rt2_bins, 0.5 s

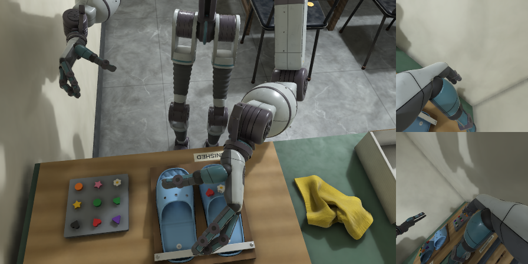R 333 -326 160, 54 81 -25, 84 -53 9, 119, tips 21 -14 152, 30 130 154, 6 130 155. L 774 17 276, 51 -83 -21, -83 -54 11, 119, tips 21 13 152, 30 -130 154, 6 -130 154. Base. Camera 979 39 875, -56 -2 -83, -10 99 4

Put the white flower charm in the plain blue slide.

0 128 128 128 128 128 128 0 128 128 128 128 128 128 128 128 128 128 128 128 128 128 128 49 128 128 128 122 128 127 129 179 105 128 128 128
